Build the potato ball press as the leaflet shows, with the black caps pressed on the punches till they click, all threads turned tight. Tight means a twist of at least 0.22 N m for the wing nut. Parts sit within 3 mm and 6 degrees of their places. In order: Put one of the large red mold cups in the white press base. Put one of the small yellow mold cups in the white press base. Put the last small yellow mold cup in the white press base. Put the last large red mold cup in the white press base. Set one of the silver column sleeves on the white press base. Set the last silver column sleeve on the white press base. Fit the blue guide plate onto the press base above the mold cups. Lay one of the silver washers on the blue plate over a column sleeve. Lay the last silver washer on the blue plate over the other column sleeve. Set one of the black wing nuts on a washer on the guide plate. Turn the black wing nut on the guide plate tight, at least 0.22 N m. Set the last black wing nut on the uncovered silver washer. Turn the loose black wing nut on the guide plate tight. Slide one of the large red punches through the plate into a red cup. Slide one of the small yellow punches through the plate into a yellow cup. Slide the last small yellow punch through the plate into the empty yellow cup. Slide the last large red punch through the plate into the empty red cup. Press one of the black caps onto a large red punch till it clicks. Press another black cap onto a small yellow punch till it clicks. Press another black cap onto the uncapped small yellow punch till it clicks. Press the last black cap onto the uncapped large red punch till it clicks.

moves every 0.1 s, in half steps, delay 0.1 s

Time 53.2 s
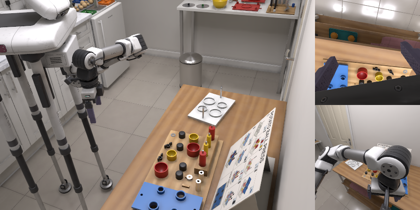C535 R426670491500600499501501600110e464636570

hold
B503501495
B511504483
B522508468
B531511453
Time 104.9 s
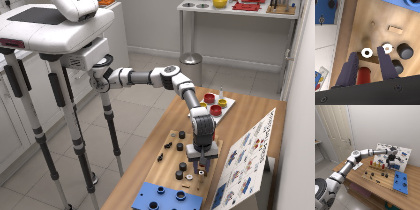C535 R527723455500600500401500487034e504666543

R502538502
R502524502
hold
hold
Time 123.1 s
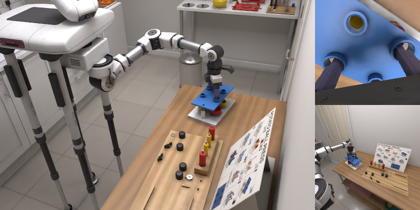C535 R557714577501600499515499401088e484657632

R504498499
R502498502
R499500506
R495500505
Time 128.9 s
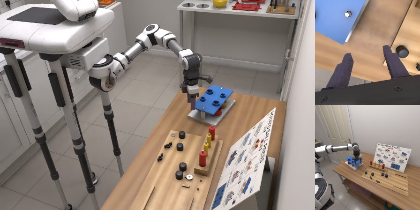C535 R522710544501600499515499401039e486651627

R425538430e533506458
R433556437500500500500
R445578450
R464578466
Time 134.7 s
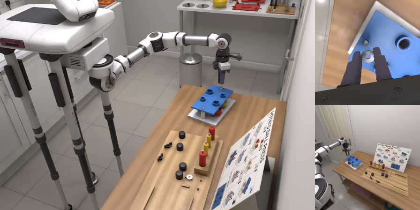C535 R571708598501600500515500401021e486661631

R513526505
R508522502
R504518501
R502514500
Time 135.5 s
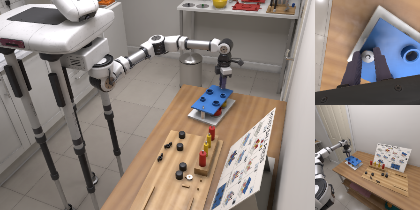C535 R573716599500600500515499401021e488664630

hold
R500510500
R500518500500500500513
R500516500
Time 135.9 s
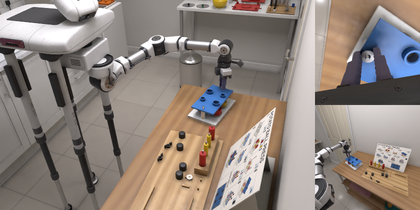C535 R573718599500600500515500401021e488665630

hold
hold
hold
hold
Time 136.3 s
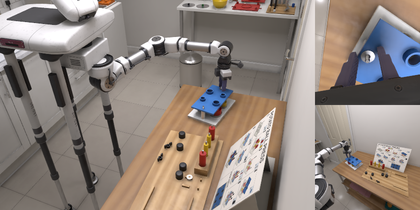C535 R573719599500600500515500401034e488666630

R500498502
R500482500
R497460495
R480436478
R458426455500500500503
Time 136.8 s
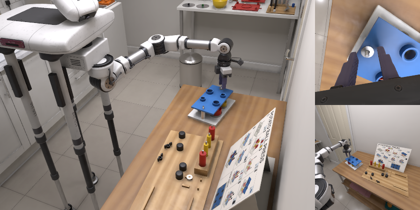C535 R571711597500600499515499401034e487661630

R436442432
R421466415e481480514
R417488408
R415502405500500502500
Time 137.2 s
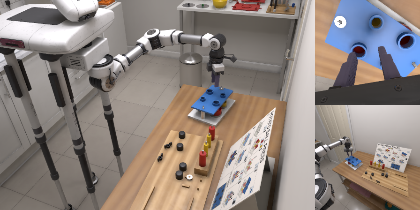C535 R556703580501600500515500401037e482656633

R415510405
R416514403
R420516400
R427516395
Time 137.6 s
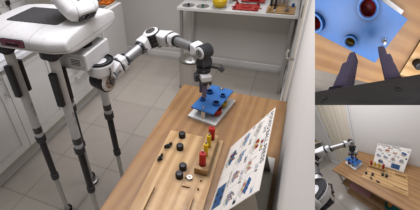C535 R538705560500600500515500401037e483654632

R435516391
R441518388e544500446
R448518385500500500500
R455518383
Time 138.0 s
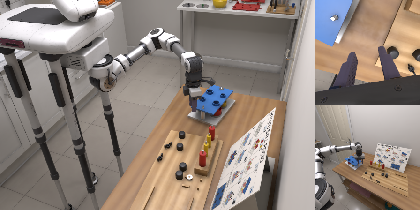C535 R525709535500600500516500401037e491652620

R463516380
R472516378
R480516376
R489516375
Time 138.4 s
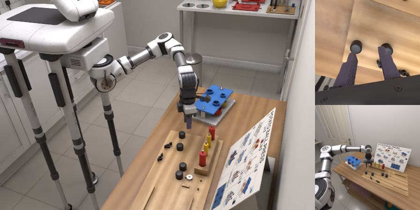C535 R518712509500600500516500401037e502651598

R493516376
R495518374
R495522374e516528381
R497530377e508532381
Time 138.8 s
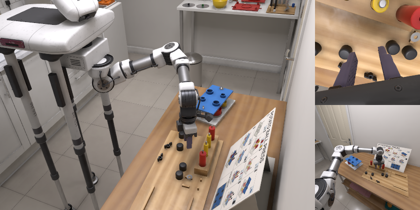C535 R517716482500600500516500401037e507655572

R497544385
R498552400
R499552434
R500544469
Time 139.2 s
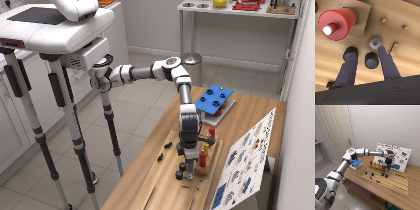C535 R515726461500600500515500401037e506662551

R502526492
hold
hold
hold
R502506500500506500500
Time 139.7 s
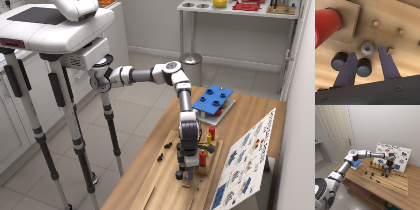C535 R516730460500600500516500401037e506664550

R504512499500512500500
R504520499500512500500
R502522500500510500500
R500514500
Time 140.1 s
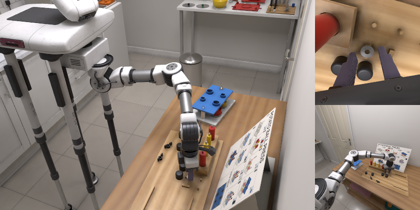C535 R516733460500600500508500400037e506666550

hold
hold
R500500500500500500480
hold
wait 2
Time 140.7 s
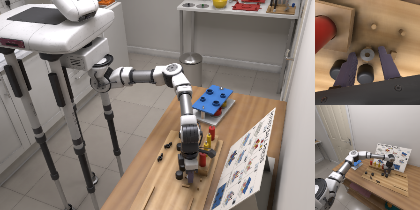C535 R516734460500600500507500400037e506666550

hold
hold
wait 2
R500490500500500500494
R500472500
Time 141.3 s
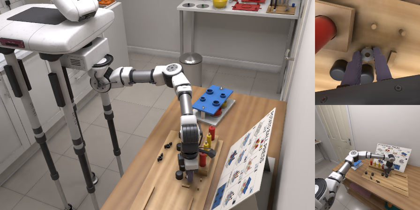C535 R516734460500600500507500400021e506666550

R502444509
R507418524502502500500
R512410543502506500500
R517418565500508500500
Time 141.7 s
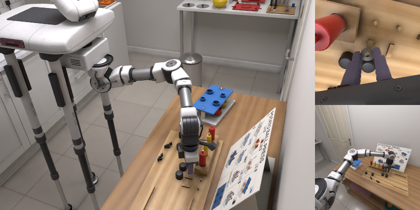C535 R517720463500600500506500400021e506658554

R520436582500508500500
R522452592500508500500
R525468599502510500500
R526478603502512502500
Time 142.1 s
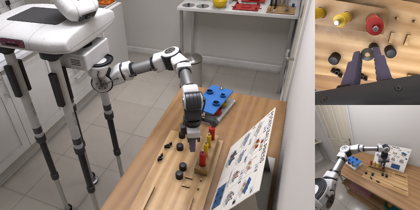C535 R522707481501600500499500400021e506651573

R526488603500512502500
R526496605500510500500e489508594
R526500605502510500500
R526502605502510500500
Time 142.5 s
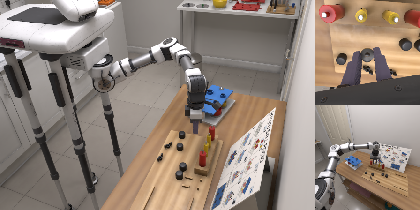C535 R527705504500600500491500400021e503652594

R526504603500510500500
R526506603500512500500
R526506605500512500500
R526504605502510500500
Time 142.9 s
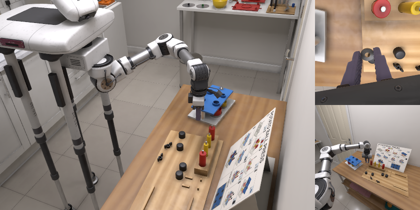C535 R533706526501600500482500402021e497654612

R526504605502510500500
R526506603500510500500
R522506590500510500500
R517508567500508500500
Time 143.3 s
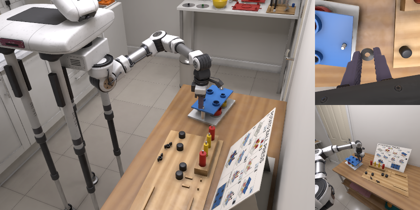C535 R539707549501600500475500403021e488656626

R511506537
R505504515
R502500502502500500500
R500500500
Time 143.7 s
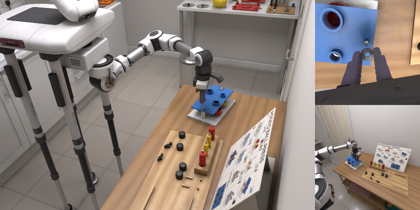C535 R541708556500600500472500404021e487657629

hold
R502506498
R505516497
R507524497
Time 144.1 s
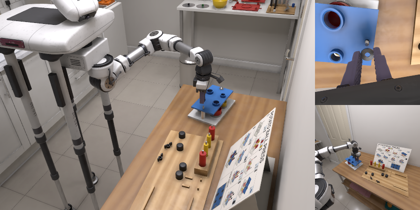C535 R541709556500600501472501404021e487658628

R507524497500500502500
R505520497
R502516498
R500514500
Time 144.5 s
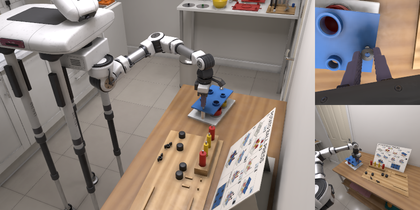C535 R542714555499600500472500404021e488660628

R500514500
R500512500
hold
hold
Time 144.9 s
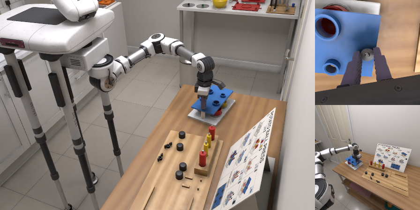C535 R542717556499600500472500404021e488661628

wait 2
R500510500
R500518500500500500513
R500516500
hold
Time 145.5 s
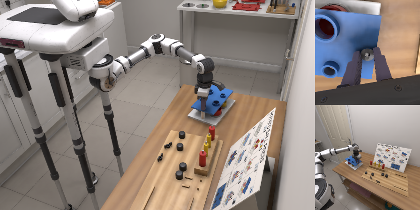C535 R542719556499600501472500404021e488662628

hold
R500498500
R500482500
R497462495
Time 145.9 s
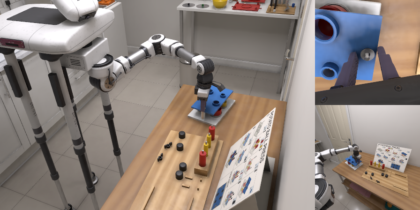C535 R542719556499600500472500404034e488662628

R482442478500502500500
R466434456500504500521e506472483
R448450436500508500500
R438472424500508500500
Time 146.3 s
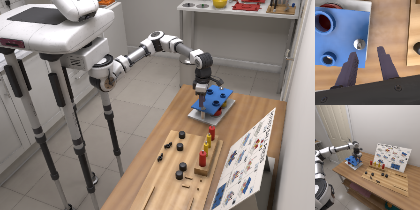C535 R537706549500600500470500405034e489656625

R433492417500508500500
R433504417500508500500
R433510419500510500500
R433514419500510500500
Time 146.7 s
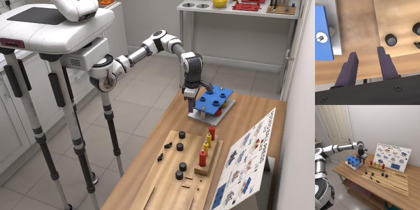C535 R522705531500600501464501407034e494653616

R433518417498508502500
R435520417498508502500
R435524419500508500500
R435526419500508500500
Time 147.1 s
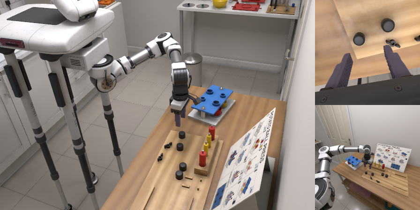C535 R508709514500600500458500409055e501652602

R435528419498508500500e526510422
R438534422500508500500
R441546427500508500500
R448554436498508500500
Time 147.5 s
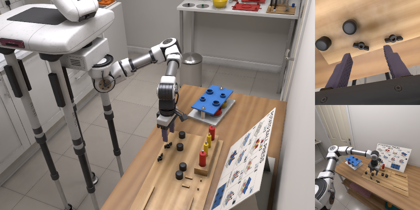C535 R494716496500600501453501412055e506654584

R464552458
R484542478
R495524493
hold
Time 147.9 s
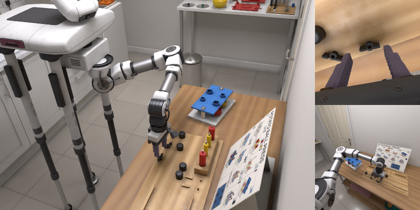C535 R488726488500600500450500413055e507658576

hold
R500500500500502500500
R500500500
hold
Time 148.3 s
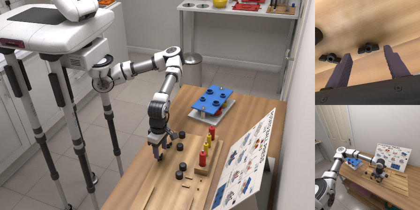C535 R487727488500600500449500414055e507658576

R500502500
R498516500
R496530499500498502500
R496536499
R498534500500500500475
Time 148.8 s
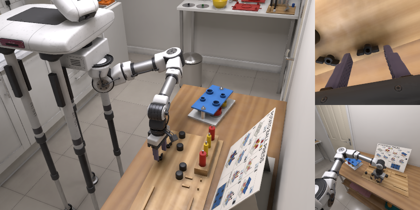C535 R487731488500600500450500413055e508660576

R500520500
hold
R500500500
hold
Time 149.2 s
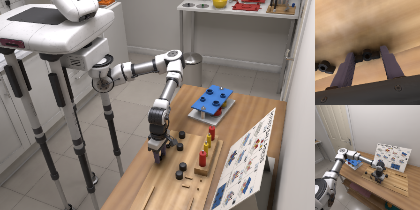C535 R487735488500600500450500414041e508662576

hold
R500496500
R502480502
R505458507500496500500
R521434527500484500500
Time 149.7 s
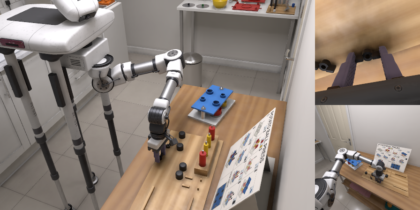C535 R487732489500600500450500413041e508659577

R539418551502472500500
R557424573502460500500e479466585
R568440587500452500500
R575458595500448500500
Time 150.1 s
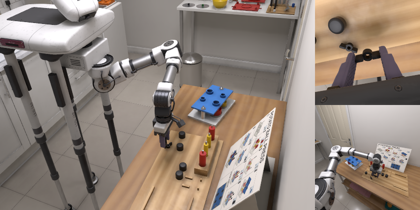C535 R497716501500600500472500404041e503652594

R578470598502446500500
R580478600502444500500
R579484602500444500500
R579488602500444500500
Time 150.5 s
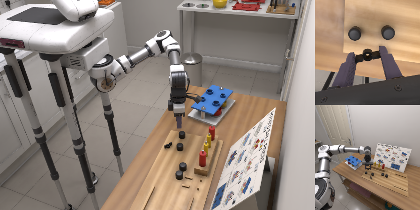C535 R514710522499600500513500401041e494649613

R580492600502442500500
R580496600502442500500e465500550
R579498602502444498500e468504545
R579498602500444498500
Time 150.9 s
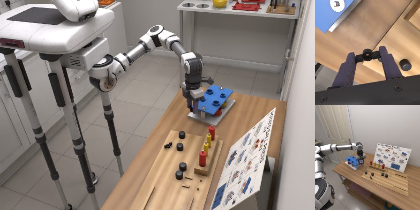C535 R531708544499600500553500415041e486648625

R580496600500444498500
R580496600502444500500
R579496602502444500500
R581498602500444498500
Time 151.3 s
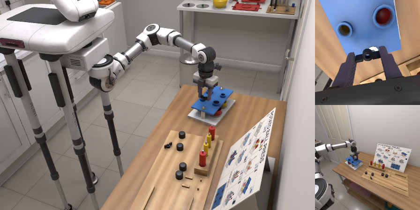C535 R548707566499600500583501445041e483649629

R582498600500444498500
R578498598502444500500
R573498592502448500500
R557502571500462498500
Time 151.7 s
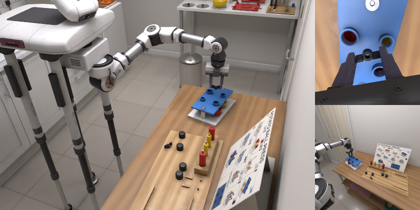C535 R565706588499600500599501484041e485650628

R538504544500476498500
R518502520502488498500
hold
R500500498
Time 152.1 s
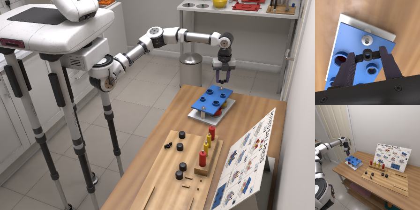C535 R572707597500600500600500500041e486651626

hold
hold
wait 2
R498500498
hold
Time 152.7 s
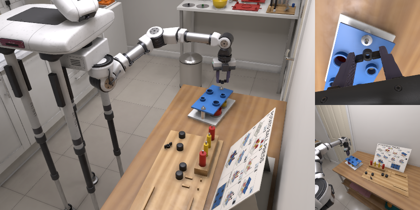C535 R572707597500600500600500500041e486651626

hold
hold
R501510506
R502520513
R500524512
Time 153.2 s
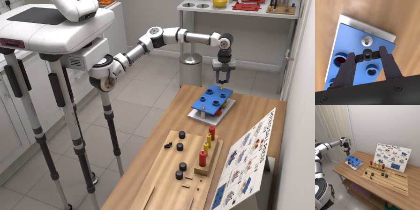C535 R572709598500600500600500500041e486652627

R500522508500500498500
R499518504
R500516502
R500518502
